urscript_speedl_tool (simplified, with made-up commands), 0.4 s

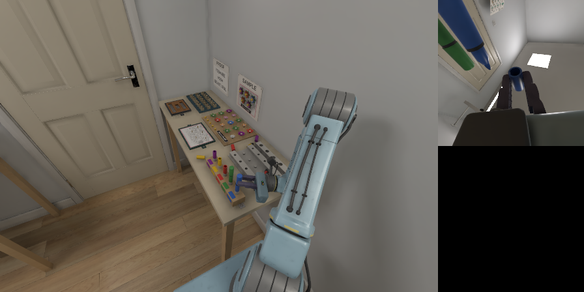R 79 527 419, -98 -17 5, -5 0 -100, 18. Camera 664, 0 66 75, 100 0 0

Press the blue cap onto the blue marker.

speedl(in_tool([0.005, -0.023, -0.001, 0.00, 0.00, 0.00]), a=5)
rq_move(216)
